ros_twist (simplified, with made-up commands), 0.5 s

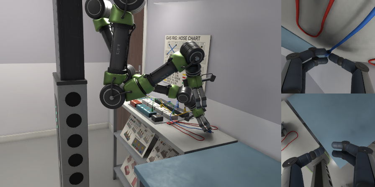R 357 -342 1063, 12 -31 -94, -48 -85 21, 16, tips 0 -17 130, 12 16 131, -12 16 130. L 551 -211 878, 19 -68 -71, 78 54 -31, 2, tips 0 10 130, 12 -13 131, -12 -7 130. Base. Camera -235 -1015 1334, 41 88 -24, 91 -42 3

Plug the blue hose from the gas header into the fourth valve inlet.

right_twist: {linear: {x: 0.000, y: 0.000, z: 0.000}, angular: {x: 0.00, y: 0.00, z: 0.00}}
right_gripper: {position: 0.016}
right_thumb: {thumb_x: 0.000, thumb_y: 0.000, thumb_z: 0.000}
right_index: {index_x: 0.000, index_y: 0.000, index_z: 0.000}
right_middle: {middle_x: 0.000, middle_y: 0.000, middle_z: 0.000}
left_twist: {linear: {x: -0.024, y: 0.061, z: 0.104}, angular: {x: -0.30, y: 0.36, z: 0.62}}
left_gripper: {position: 0.000}
left_thumb: {thumb_x: 0.000, thumb_y: -0.013, thumb_z: -0.008}
left_index: {index_x: 0.000, index_y: 0.011, index_z: -0.008}
left_middle: {middle_x: 0.000, middle_y: 0.011, middle_z: -0.006}
cmd_vel: {linear: {x: 0.000, y: 0.000}, angular: {z: 0.000}}
